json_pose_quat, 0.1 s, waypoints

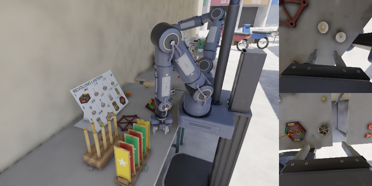R 341 -350 1147, 0 0 -100, 0 -100 0, 110. L 227 287 863, 9 -17 -98, -87 -49 0, 54. Base. Camera 8 988 1460, 40 -81 -43, -90 -43 -2
{"right": {"position": [0.341, -0.350, 1.147], "rotation": [0.001, 1.000, -0.001, 0.000], "gripper": 0.110}, "left": {"position": [0.227, 0.287, 0.863], "rotation": [0.051, 0.859, -0.502, 0.084], "gripper": 0.054}, "base": [0.000, 0.000, 0.000]}

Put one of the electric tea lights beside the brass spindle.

{"right": {"position": [0.341, -0.351, 1.147], "rotation": [0.000, 1.000, -0.001, 0.000]}, "left": {"position": [0.231, 0.284, 0.863], "rotation": [0.039, 0.859, -0.506, 0.065]}, "base": [0.001, 0.000, 0.001]}
